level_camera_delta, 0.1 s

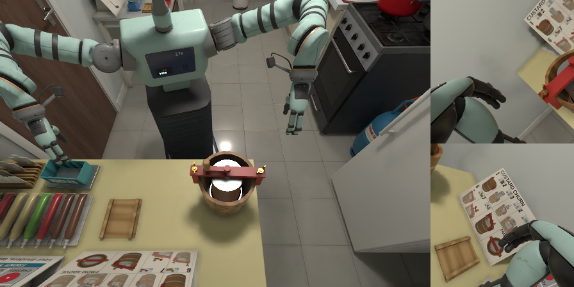R -453 515 308, 1 100 0, 42 0 -91, 59, tips 12 3 105, 18 75 106, 3 75 105. L 200 459 365, 0 100 0, 1 0 100, 60, tips 13 -3 105, 18 -76 106, 4 -76 105. Base. Camera 1608, -1 84 54, 100 2 0

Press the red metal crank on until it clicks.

R500500500500500500499t500500500i500500500m500499500 L501504501500500500501t500500500i500500500m500500500 B500500500
